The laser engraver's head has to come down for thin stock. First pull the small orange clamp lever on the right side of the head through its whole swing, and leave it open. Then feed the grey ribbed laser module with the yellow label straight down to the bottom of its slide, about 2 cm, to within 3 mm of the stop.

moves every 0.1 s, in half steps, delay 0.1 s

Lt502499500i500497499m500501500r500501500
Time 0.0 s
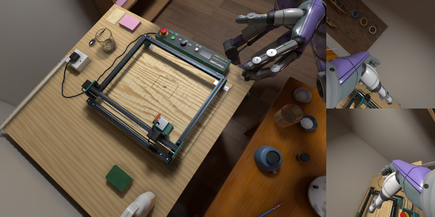C570 R478626436469514406406512533096t515488623i521606624m504606625r487607622e536654534 L530580311402520500501506600096t515512623i521394624m504394625r487393622e609636312

Lt499491501i501494497m500513501r500509502
Lt498481503i502495498r499513503
Lt496470503i503495498m498512502r496514502
Lt498470501i502495498m499513500r496514501
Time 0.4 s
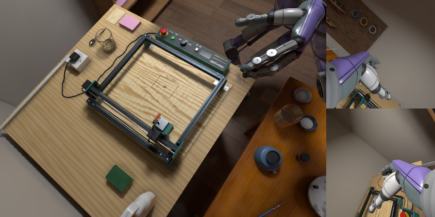C570 R478626436469514406406512533096t515488623i521606624m504606625r487607622e536654534 L530580311402520500501506600082t513495626i523391623m504406626r486405624e609636312

L500500500t502467496i501495497m500513499r498514501
Lt504468493i500495497m502513499r500513500
Lt506470490i500495498m501513498r501513499
Lt506472486m501513497r502513498
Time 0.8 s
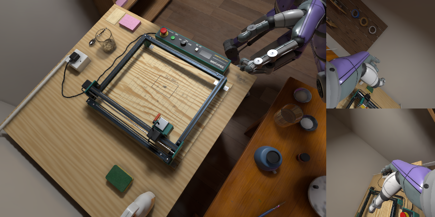C570 R478626436469514406406512533096t515488623i521606624m504606625r487607622e536654534 L530580311402520500501506600036t516456620i524387621m504422626r484422624e609636312

Lt506474483i501495497m500512496r502513498
Lt506477481i501495497m500512496r502512497
Lt505480479i501495496m500512495r501512496
Lt504484482i501493495m500511495r501512496
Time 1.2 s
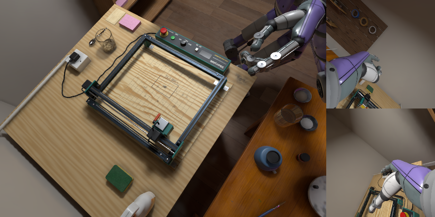C570 R478626436469514406406512533096t515488623i521606624m504606625r487607622e536654534 L530580311402520500501506600002t524426599i525380617m504438621r486437621e609636312

Li501492495m501511494r502511495
L491510500497500495500i501489493m501510494r502511495
L473526501492502486500t503499498i501490493m500510493r502511494
L456546504485502478500t504501500i500495496m500509493r501510494
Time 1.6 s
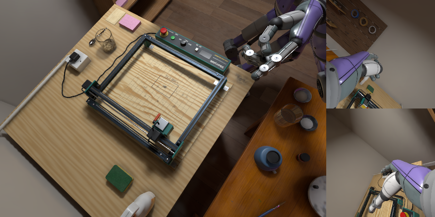C570 R478626436469514406406512533096t515488623i521606624m504606625r487607622e536654534 L527582311403525500502508600000t527416588i526368609m505451613r489451615e609635312

L445560504482504471500t505502501i500496496m500509492r501510493
L441574506480504468500t505502501i500496496m501508492r501509493
L439582507479504466500t505502501m500508492r501509492
L441588510480504468500t504502500i501495494m500507491r501508492
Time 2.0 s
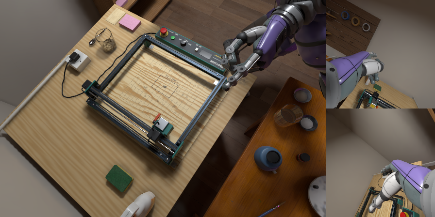C570 R478626436469514406406512533096t515488623i521606624m504606625r487607622e536654534 L517595311409542498506519598000t533417588i526364605m505460604r490462607e609634311

L442590512480504468500t498499498i501495494m500507491r501508491
L449594515480504468500t495498499i501494494m500506491r501507491
L454598517480502468500t495498499i500496496m500505491r501507491
L460598518481502470500t496499500i500498498m500505491r501506491
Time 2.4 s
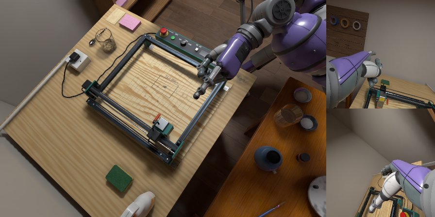C570 R478626436469514406406512533096t515488623i521606624m504606625r487607622e536654534 L505618314423563491516532593000t531417587i527356597m505469592r491473595e608626310

L462600519481504470500t497500500i500498497m500503491r501505491
L466604521480504468500m500502493r501503493
L473604525481504470500t498500500m500500495r500501495e446420505
L477606524480504468500i500496495m500499496r500500496e429420512
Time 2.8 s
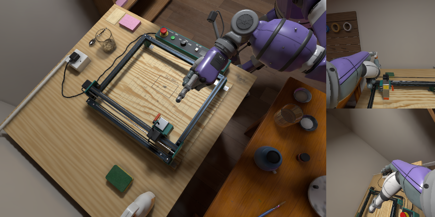C570 R478626436469514406406512533096t515488623i521606624m504606625r487607622e536654534 L499637318437575483525540588000t528417587i527357598m505472583r492477586e603615310

L481604524481504467500m500499496r500499496e414436519
L486600524481504467500m500499497r500499496e405446526
L491600525480504468500i500499499m500498497r500499496e399466529
L495596524481504470500m500498497r500499496e401482533
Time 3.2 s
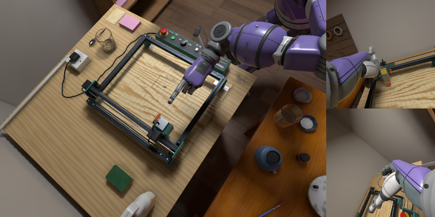C570 R478626436469514406406512533096t515488623i521606624m504606625r487607622e536654534 L497659322455585473537545581000t527417587i527354594m505471578r492477581e586601314

L496586521483502470500m500498497r500499496
L497572515485502474500m500498497r500499496
L500554512489502481500m500498497r500499496
L501534506493502488500m500498497r500499497
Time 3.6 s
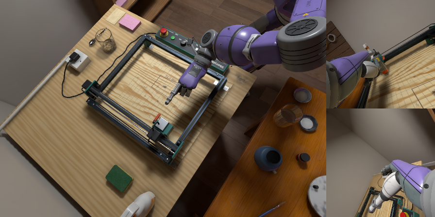C570 R478626436469514406406512533096t515488623i521606624m504606625r487607622e536654534 L496676326471588463548547575000t527417587i527354594m505468574r492475576e567599321

Lm500498497r500498497
Lm500498497r500498497
Lm500498497r499498497
L500500500m500498497r499498497
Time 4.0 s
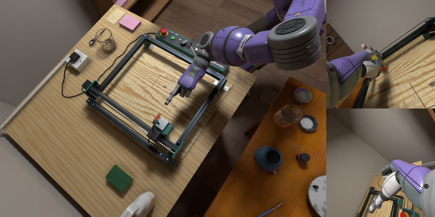C570 R478626436469514406406512533096t515488623i521606624m504606625r487607622e536654534 L497679326474589462550546573000t527417587i527354594m505465570r492473571e563600322

L494514501m500498497r499498497
L483534503m500498497r500498497
L477550497m500497497r500498497
L479554487r500498497
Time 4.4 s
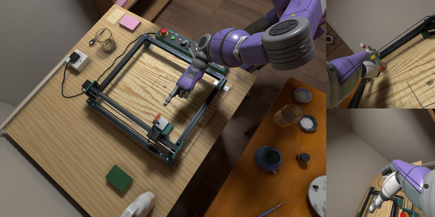C570 R478626436469514406406512533096t515488623i521606624m504606625r487607622e536654534 L495683327474589462550546573000t527417587i527354594m505463567r491471567e561602323

L481546479m500497498r500498497
L482534476r500498497
L482522476r500498497
L484508475r500498497
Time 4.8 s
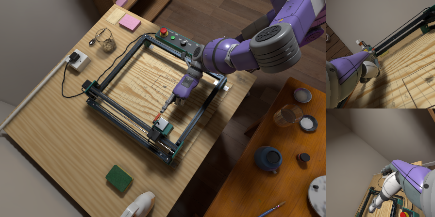C570 R478626436469514406406512533096t515488623i521606624m504606625r487607622e536654534 L490692321474589462550546574000t527417587i527354594m505460564r491468563e556608325

L486498480r500497498
L491490484r499497498
L495486491r499497498
L499482498r499497498
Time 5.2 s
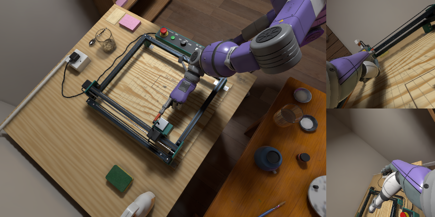C570 R478626436469514406406512533096t515488623i521606624m504606625r487607622e536654534 L488691318474589462550546574000t527417587i527355595m505460564r490464560e557607324

L501482502i501497495
L501482502i501497495r500499499
L500484500e503488501
L497484499i500496495e503488501
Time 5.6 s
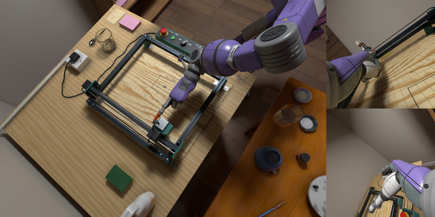C570 R478626436469514406406512533096t515488623i521606624m504606625r487607622e536654534 L488688318474589462550546574000t527417587i527355596m505460564r490462559e558606324

L496484497i500496495e504490500
L497484495e506492499
L496482493i500497495
L493484492i500497495
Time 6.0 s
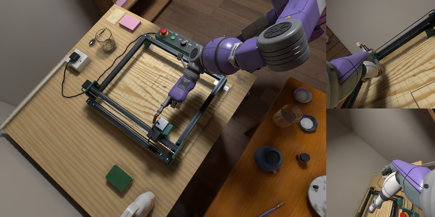C570 R478626436469514406406512533096t515488623i521606624m504606625r487607622e536654534 L487684317474589462550546574000t527417587i527353592m505460564r490462559e559603324

L492486491i500498497
L492490491i499503504
L496494493i499505507
L498496497i500505507
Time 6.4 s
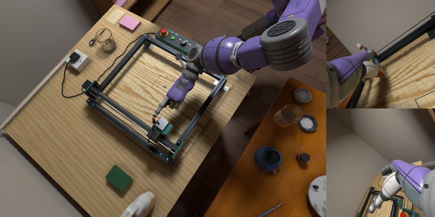C570 R478626436469514406406512533096t515488623i521606624m504606625r487607622e536654534 L486682316474589462550546573000t527417587i527354593m505460564r490462559e560602323

Li500505506
Li500502502
hold
L504496503
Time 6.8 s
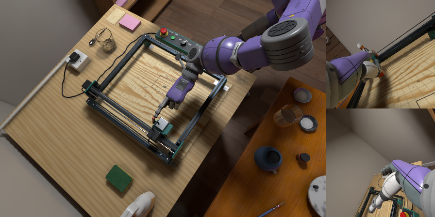C570 R478626436469514406406512533096t515488623i521606624m504606625r487607622e536654534 L486682315474589462550546573000t527417587i527358598m505460564r490462559e560602323

L508490507i500499499
L515480506
L517474497
L519476485
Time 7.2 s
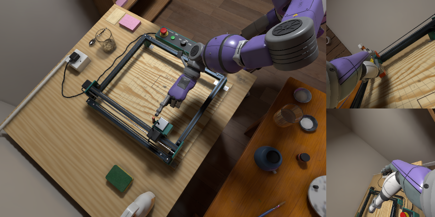C570 R478626436469514406406512533096t515488623i521606624m504606625r487607622e536654534 L488679316474589462550546573000t527417587i527357597m505460564r490462559e562601323

L524486473
L523500471
L519510476
L510516485
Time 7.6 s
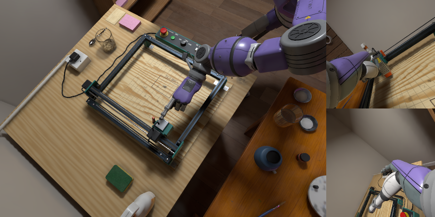C570 R478626436469514406406512533096t515488623i521606624m504606625r487607622e536654534 L493677311474589462550546573000t527417587i527357597m505460564r490462559e571601319

L503520494
L501522497
L499522498
L500524500i500502503
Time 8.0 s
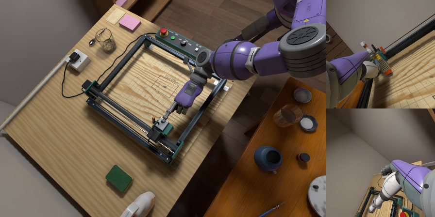C570 R478626436469514406406512533096t515488623i521606624m504606625r487607622e536654534 L493681310474589462550547573000t527417587i527354594m505460564r490462559e570602318

L500526500i500505506
L499524498i500508510
L499522498i501508509
L500516500i501507508
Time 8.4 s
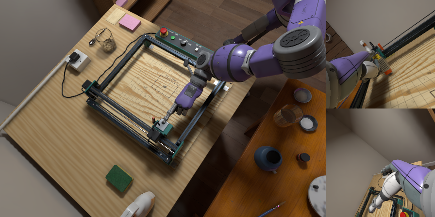C570 R478626436469514406406512533096t515488623i521606624m504606625r487607622e536654534 L493685310473588461549547573000t527417587i527356597m505460564r490462559e567605319

L500514500i501502502
Li501502502
Li501501501
L500496500
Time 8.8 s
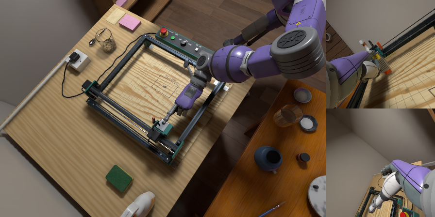C570 R478626436469514406406512533096t515488623i521606624m504606625r487607622e536654534 L493686310473588461549548573000t527417587i527354594m505460564r490462559e567605319

L501480502i500504505e509484500
L505458509i500506507e516472500
L513440518i499504504e529470495
L523434528i499500500e536470494
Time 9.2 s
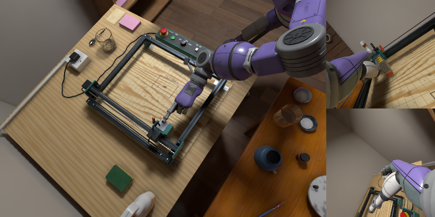C570 R478626436469514406406512533096t515488623i521606624m504606625r487607622e536654534 L494679312474589462550546573000t527417587i527359600m505460564r490462559e571601318

L528434537i499498498e534474495
L523452533i500497497e524480498
L512478516
hold
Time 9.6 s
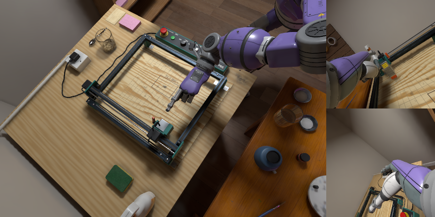C570 R478626436469514406406512533096t515488623i521606624m504606625r487607622e536654534 L499669318474589462550546573000t527417587i527357597m505460564r490462559e576597318

hold
L501496502t499502504i500503504m500501503r500501503
L507474512t492539532i496543527m500493540r499496539
L515450522t488571537i494551528m499456560r498451563
